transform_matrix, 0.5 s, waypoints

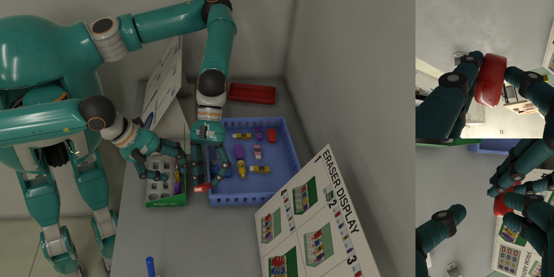R 490 245 211, 14 58 -81, 22 77 59, 37, tips 0 -28 146, 12 26 147, -12 26 147. L 506 321 163, 51 -32 -80, 69 70 16, 22, tips 0 28 144, 12 -9 156, -12 -14 157. Base. Camera 1104 35 862, -68 34 -65, 43 90 2
right matrix: -0.965 0.222 0.136 0.490 0.260 0.775 0.577 0.245 0.023 0.592 -0.806 0.211; gripper: 0.037; thumb: 0.000 -0.028 0.146; index: 0.012 0.026 0.147; middle: -0.012 0.026 0.147
left matrix: -0.512 0.692 0.508 0.506 0.632 0.705 -0.323 0.321 -0.582 0.156 -0.798 0.163; gripper: 0.022; thumb: 0.000 0.028 0.144; index: 0.012 -0.009 0.156; middle: -0.012 -0.014 0.157
base: 0.000 0.000 0.000

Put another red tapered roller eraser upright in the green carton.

right matrix: -0.886 0.442 0.137 0.524 0.429 0.675 0.600 0.257 0.173 0.590 -0.788 0.194; index: 0.012 0.027 0.147
left matrix: -0.324 0.773 0.545 0.509 0.739 0.567 -0.364 0.294 -0.590 0.285 -0.755 0.171; gripper: 0.007; thumb: 0.000 0.024 0.143; index: 0.012 -0.007 0.155; middle: -0.012 -0.012 0.156
